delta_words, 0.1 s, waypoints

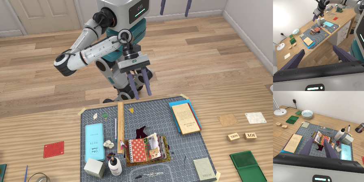R 28 656 473, 29 67 -68, -93 4 -35, 48. L 205 549 953, -21 62 -76, -91 16 39, 128. Camera 1672, 0 80 60, 100 0 0

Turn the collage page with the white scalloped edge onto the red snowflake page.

R right 30 down 40 near 20 tipnear 3 cw 3 tipleft 3 close 14 L right 0 tipaway 0
